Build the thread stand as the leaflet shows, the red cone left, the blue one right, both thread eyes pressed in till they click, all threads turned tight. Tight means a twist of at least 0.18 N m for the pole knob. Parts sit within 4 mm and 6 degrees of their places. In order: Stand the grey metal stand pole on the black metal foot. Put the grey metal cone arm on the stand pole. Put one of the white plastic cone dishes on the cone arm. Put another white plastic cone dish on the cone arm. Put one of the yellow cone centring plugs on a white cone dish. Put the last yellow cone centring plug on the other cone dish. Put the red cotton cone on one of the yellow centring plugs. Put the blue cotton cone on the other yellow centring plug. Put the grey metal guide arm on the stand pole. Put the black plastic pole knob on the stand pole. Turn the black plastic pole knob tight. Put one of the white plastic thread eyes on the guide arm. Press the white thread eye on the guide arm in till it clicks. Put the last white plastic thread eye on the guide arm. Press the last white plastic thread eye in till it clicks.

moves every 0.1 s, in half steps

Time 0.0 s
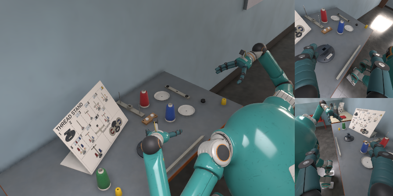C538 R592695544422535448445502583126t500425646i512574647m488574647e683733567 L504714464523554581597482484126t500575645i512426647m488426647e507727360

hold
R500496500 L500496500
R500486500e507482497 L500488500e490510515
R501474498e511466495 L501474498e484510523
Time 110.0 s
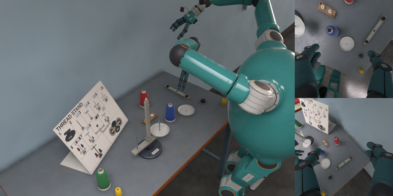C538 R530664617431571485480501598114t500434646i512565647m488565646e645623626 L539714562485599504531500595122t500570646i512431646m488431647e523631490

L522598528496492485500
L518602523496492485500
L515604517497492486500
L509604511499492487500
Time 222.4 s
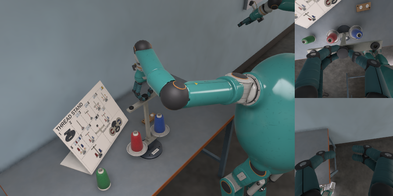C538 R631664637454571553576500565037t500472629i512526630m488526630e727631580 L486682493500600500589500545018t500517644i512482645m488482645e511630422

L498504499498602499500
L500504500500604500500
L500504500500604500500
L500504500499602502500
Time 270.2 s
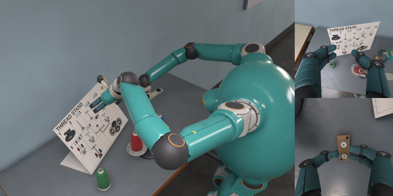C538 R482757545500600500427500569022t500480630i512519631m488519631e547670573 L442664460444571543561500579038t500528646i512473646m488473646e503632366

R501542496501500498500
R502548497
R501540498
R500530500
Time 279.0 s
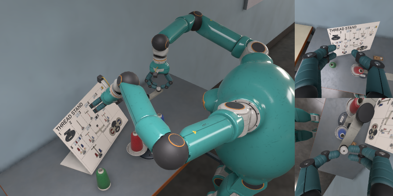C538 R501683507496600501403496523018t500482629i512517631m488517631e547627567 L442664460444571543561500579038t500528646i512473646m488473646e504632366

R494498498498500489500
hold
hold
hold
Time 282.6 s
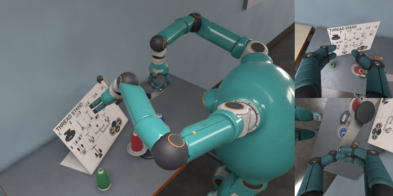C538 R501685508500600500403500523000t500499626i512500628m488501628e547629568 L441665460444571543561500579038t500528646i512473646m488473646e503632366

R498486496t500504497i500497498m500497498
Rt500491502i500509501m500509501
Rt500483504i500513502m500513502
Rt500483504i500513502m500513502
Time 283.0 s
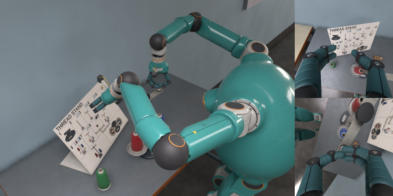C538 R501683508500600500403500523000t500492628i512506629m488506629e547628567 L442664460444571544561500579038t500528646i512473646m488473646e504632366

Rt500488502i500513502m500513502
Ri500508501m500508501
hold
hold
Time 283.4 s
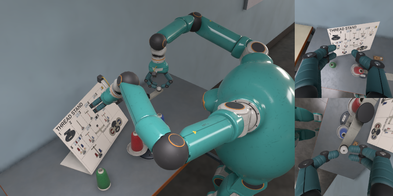C538 R501683508500600500403500523022t500480629i512519631m488519631e547628567 L442664460444571544561500579038t500528646i512473646m488473646e504632366

hold
R500502500
R504502501501500506500
R506504502502500511500
R504502501500500510500
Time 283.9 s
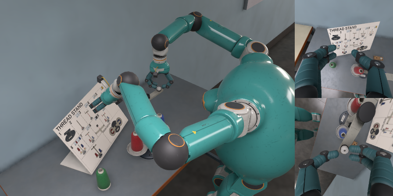C538 R501683508496600501403496523022t500480630i512519631m488519631e548628568 L442664460444571544561500579038t500528646i512473646m488473646e504632366

hold
hold
hold
hold
hold
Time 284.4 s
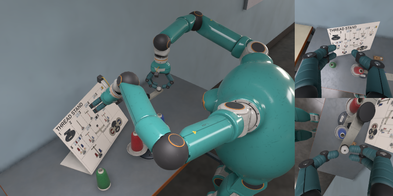C538 R502683508494600500403494523022t500480630i512519631m488519631e548628569 L442664460444571543561500579038t500528646i512473646m488473646e503632366

R498506499
R495510497
R494512498
R497512501
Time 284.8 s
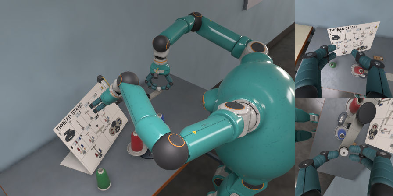C538 R501685508494600500403494523022t500480630i512519631m488519631e548628569 L442664460444571543561500579038t500528646i512473646m488473646e504632366

R500508500
hold
hold
Rt500505500i500496500m500496500
Rt500506500i500495500m500495500
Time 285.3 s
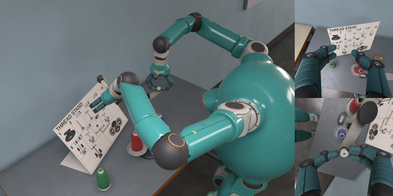C538 R501686508494600500403494523021t500481630i512518631m488518631e547629569 L442664460444571543561500579038t500528646i512473646m488473646e504632366

Ri500495500m500495500
Rt500504500i500495500m500495500
Rt500498500i500495500m500495500
Ri500495500m500500499
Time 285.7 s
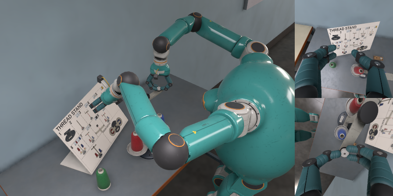C538 R501686508494600500403494523011t500485630i512513631m488514631e547629569 L442664460444571543561500579038t500528646i512473646m488473646e504632366

Rt500500499i500499499m500499499
Rt500504498i500500499m500499499
Rm500498499
Rt500503499
hold
Ri500498499
hold
Rm500497499
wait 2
R500496500t500503499
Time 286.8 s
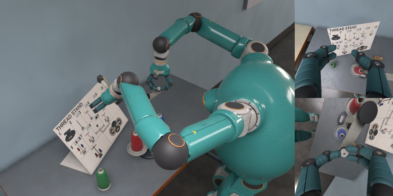C538 R501686508494600500403494523010t500485629i512512631m488513630e547629569 L442664460444571543561500579038t500528646i512473646m488473646e504632366

R500494500
R500494500
hold
Ri500497498
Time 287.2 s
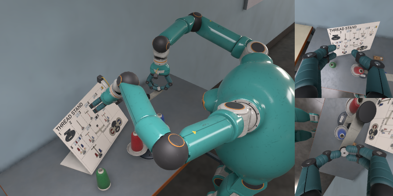C538 R501685508494600500403494523010t500485630i512512631m488512630e547629569 L442664460444571543561500579038t500528646i512473646m488473646e503632366

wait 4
Rt500501499i500499499m500499499
Rt500501500i500500501m500499500
Rt500498500i500502500m500502500
Rt500497500i500503500m500503500
Rt500495500i500504500m500505500
Rt500495500i500506500m500506500
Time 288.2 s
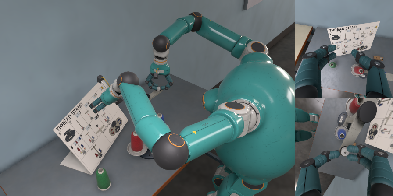C538 R501685508494600500403494523017t500482630i512516631m488516631e548629569 L442664460444571543561500579038t500528646i512473646m488473646e504632366

Rm500505500
hold
hold
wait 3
R500476500e505482496
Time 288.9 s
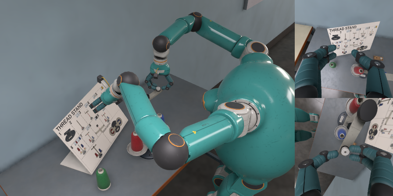C538 R501685508494600500403494523024t500479630i512520631m488520631e547629569 L442664460444571543561500579038t500528646i512473646m488473646e503632366

R500454507t500501500i500499500m500499500
R492454536500504500500
R485474567501508498500
R480502588499512497500
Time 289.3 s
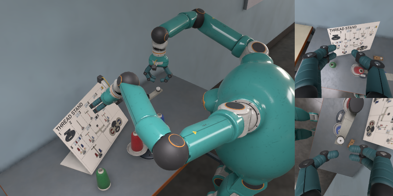C538 R499677515494600501404494526022t500480630i512519631m488519631e551625571 L442664460444571544561500579038t500528646i512473646m488473646e504632366

R480530596499516497500
R482552590501518498500
R483564578501516498500
R484576569501516498500e515532527
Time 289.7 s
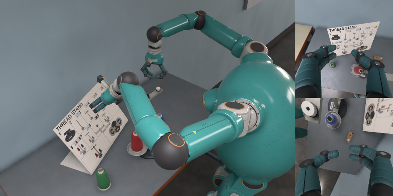C538 R495684532496600501407496536022t500480630i512519631m488519631e555632580 L442664460444571543561500579038t500528646i512473646m488473646e504632366

R486584563500518500500
R490590554500516500500
R491594545498516499500
R491596538501516498500
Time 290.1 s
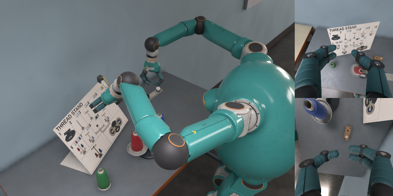C538 R492705546498600501413498548022t500480630i512519631m488519631e557641584 L442664460444571543561500579038t500528646i512473646m488473646e504632366

R493600531501518498500
R495602525500518500500e495548504
R496602524498516499500e494548501
R497602518498516499500e493554495
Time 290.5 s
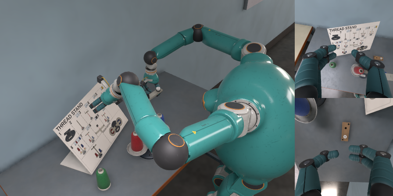C538 R491728551500600500419499559022t500480630i512519631m488519631e556652585 L442665460444571543561500579038t500528646i512473646m488473646e503632366

R498602513500516500500e493556493
R499602509500514500500e491556489
R498598506500512500500e490556486
R498574503e494542488
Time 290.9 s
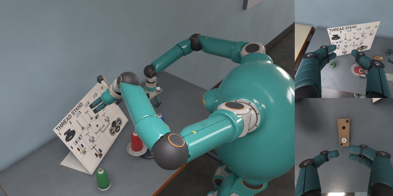C538 R490749554500600500426500568022t500480630i512519631m488519631e554665582 L442665460444571543561500579038t500528646i512473646m488473646e503632366

R500552500500504500500
R502530501500502500500
hold
hold
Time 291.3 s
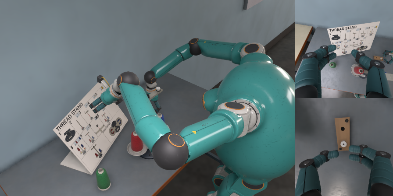C538 R490757554500600500428500569022t500480630i512519631m488519631e553669581 L442664460444571543561500579038t500528646i512473646m488473646e503632366

hold
hold
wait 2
R499520494
R498540492
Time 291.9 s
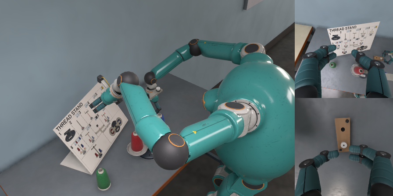C538 R490760553500600500428500569022t500480630i512519631m488519631e553670581 L442664460444571543561500579038t500528646i512473646m488473646e504632366

R499546494
R498538499
R500528500
R501520498
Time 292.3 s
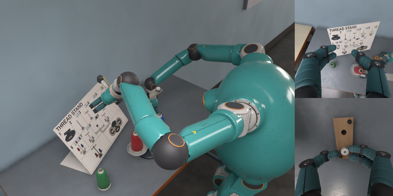C538 R490767552500600500428500569022t500480630i512519631m488519631e552675578 L442664460444571543561500579038t500528646i512473646m488473646e503632366

R500516500
R500514500
hold
R500506500i500501500
hold
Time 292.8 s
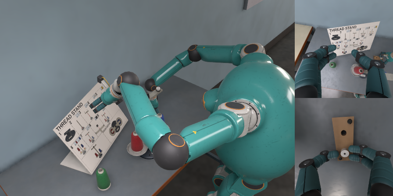C538 R490769553500600500428500569021t500480629i512518630m488519630e552677577 L442664460444571543561500579038t500528646i512473646m488473646e503632366

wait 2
R500502500t500504501i500496501m500496501
hold
R500502500t500504500i500495500m500495500
Rt500504500i500495500m500495500
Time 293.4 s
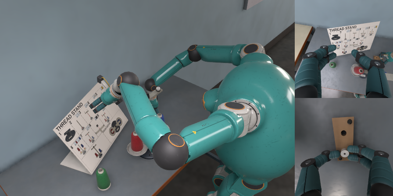C538 R490768552500600500428500569015t500483629i512515631m488515631e552677578 L442665460444571543561500579038t500528646i512473646m488473646e503632366

Ri500495500m500495500
Rt500498500i500495500m500498500
Rt500500499i500500499m500499499
Rt500502498i500499498m500498498
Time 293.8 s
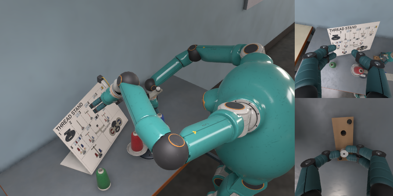C538 R490768553500600500428500569012t500483630i512512631m488513631e552677578 L442664460444571543561500579038t500528646i512473646m488473646e503632366

Ri500500499m500499499
Rt500504499i500498500m500498500
hold
Rm500497499
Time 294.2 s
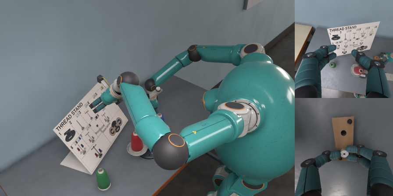C538 R490768553500600500428500569011t500485629i512513630m488513630e552677577 L442664460444571543561500579038t500528646i512473646m488473646e503632366

hold
hold
R501484498
R501464498
R501436498e505454518
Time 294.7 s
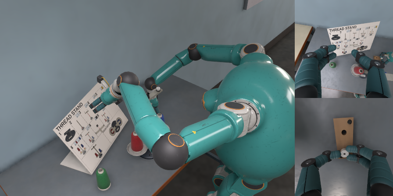C538 R490765552500600500428500569011t500485629i512513631m488513631e553675579 L442665460444571543561500579038t500528646i512473646m488473646e503632366

R506416499
R508400496
R513396492
R513394492
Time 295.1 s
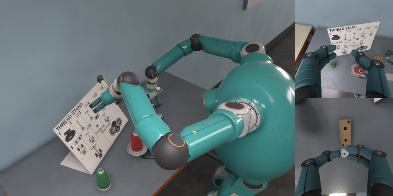C538 R492745552500600500427500569011t500485629i512512631m488513631e555662584 L442664460444571544561500579038t500528646i512473646m488473646e504632366

R513400492e514438515
R512422494
R508446496
R503472499
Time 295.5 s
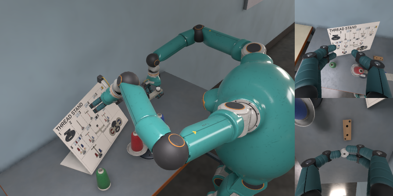C538 R494728550500600501427500569011t500485629i512512631m488513631e558652586 L442664460444571544561500579038t500528646i512473646m488473646e503632366

R500490500
hold
hold
B500500504
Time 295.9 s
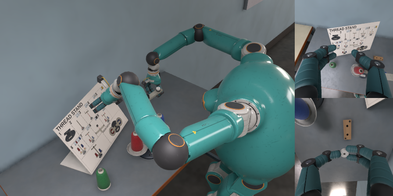C538 R494726550500600500427500569011t500485629i512512631m488513631e558651587 L442664460444571543561500579038t500528646i512473646m488473646e503632366

B500500517
Rt500502499i500497498 B499501535
B499501550
B499501560
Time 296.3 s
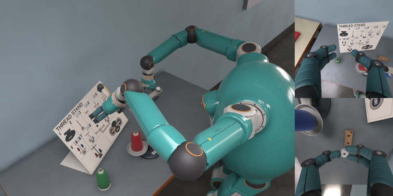C538 R486726538500600500420500560011t500485629i512512630m488513631e547651582 L444664442440571537552500586038t500528646i512473646m488473646e513632357

B499501564
B499502563
B500502555
B500501541
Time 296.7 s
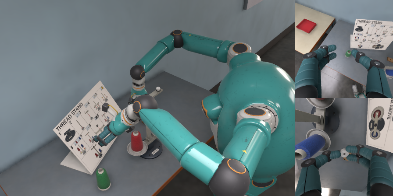C538 R475726517500600501411500545011t500485629i512512630m488513631e527651571 L451664415434571526536500593038t500528646i512473646m488473646e535632344

B500500524
hold
hold
hold
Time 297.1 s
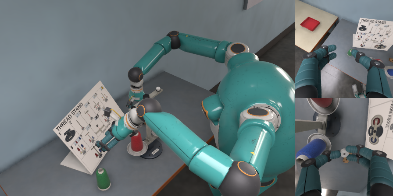C538 R474726514500600500410500543011t500485629i512512630m488513631e523651568 L452664412434571524534500594038t500528646i512473646m488473646e540632341

hold
hold
hold
hold
R500474500500496500500
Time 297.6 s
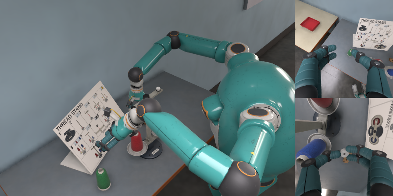C538 R474726514500600500409500542011t500485629i512512630m488513631e523651568 L452664412434571524533500594038t500528646i512473646m488473646e540632341

R499444497500488500500
R498416492500478500500
R500404486500468500500
R498394479500464500500
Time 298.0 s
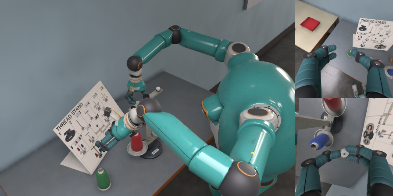C538 R474707512499600500403499525011t500485629i512512630m488513631e524644568 L452664412433571524533500594038t500528646i512473646m488473646e540632341

R496396471500464500500e495448475
R494400459500464500500
R495404448501464498500
R494416435501464498500
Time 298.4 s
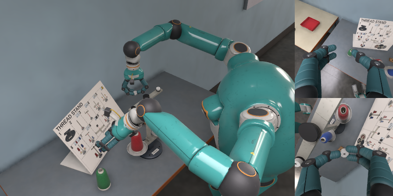C538 R473686502500600500400500498011t500485629i512512630m488513631e522634561 L452664412434571524533500594038t500528646i512473646m488473646e540632341

R491428421500464500500
R488450412500464500500
R489470410500468500500e480484416
R491496428500480500500e487494435
